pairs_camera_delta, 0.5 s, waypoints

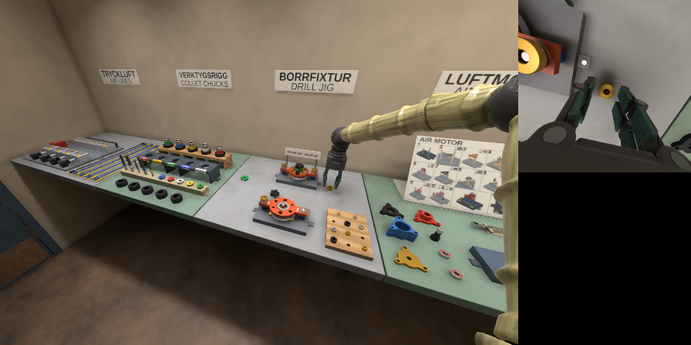R 352 48 871, 0 86 51, 94 18 -30, 40. Base. Head -2 31. Camera 535, 0 -86 -51

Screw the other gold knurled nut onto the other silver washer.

position x=+1 y=+1 z=+2 rotation rx=+0.3 ry=+0.3 rz=-0.2 | base forward=+0 left=+0 turn_left=+0.0 | head pan=+0.1 tilt=+0.0
